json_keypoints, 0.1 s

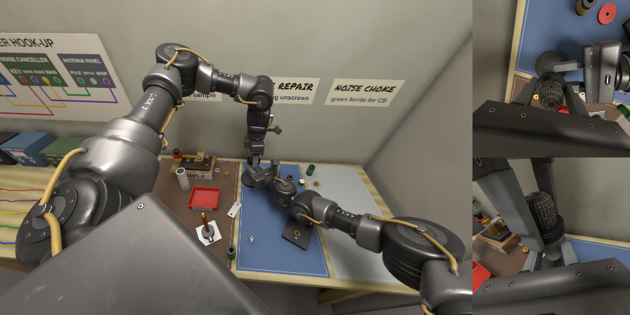R 542 310 83, 39 89 -26, 92 -40 0, 33. L 541 307 128, 0 0 -100, -75 -66 0, 53. Base. Head 39 44. Camera 114 52 613, 56 46 -69, 63 -77 0
{"right": {"points": [495.3, 203.6, 114.1, 517.3, 320.5, 83.1, 565.9, 299.2, 82.9]}, "left": {"points": [541.1, 306.9, 248.1, 513.5, 282.6, 128.1, 568.6, 331.0, 128.0]}, "base": [0.0, 0.0, 0.000], "head": [0.687, 0.766]}

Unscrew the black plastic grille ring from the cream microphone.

{"right": {"points": [494.9, 203.3, 113.9, 532.4, 313.4, 82.7, 550.7, 305.3, 82.7]}, "left": {"points": [540.8, 308.1, 246.7, 529.9, 278.1, 126.8, 551.5, 337.7, 126.7]}, "base": [-0.2, 0.0, 0.000]}
